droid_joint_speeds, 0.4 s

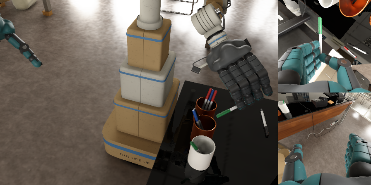R joints 11 36 86 74 -62 28, 592 -314 247, 54 55 -64, 78 -61 13, 156, tips 0 -96 181, 43 93 184, 14 93 184, -14 93 184, -43 93 184. L joints -8 7 116 -36 -79 21, 430 464 230, 41 67 -62, -76 -13 -64, 0, tips 0 -5 170, 43 -27 185, 14 -27 185, -14 -27 185, -43 -27 185. Torso joints 656. Camera 1067 342 744, -69 -26 -68, -35 94 0

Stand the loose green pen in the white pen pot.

[0.00, 0.00, 0.00, 0.00, 0.00, 0.00, 0.00, 0.000, 0.000, 0.000, 0.000, 0.000, 0.000, 0.000, 0.000, 0.000, 0.000, 0.000, 0.000, 0.000, 0.000, 0.000, 0.11, 0.18, -0.12, 0.21, 0.47, -0.89, 1.00, 0.000, 0.000, 0.000, 0.000, 0.000, 0.000, 0.000, 0.000, 0.000, 0.000, 0.000, 0.000, 0.000, 0.000, 0.000, 0.000]
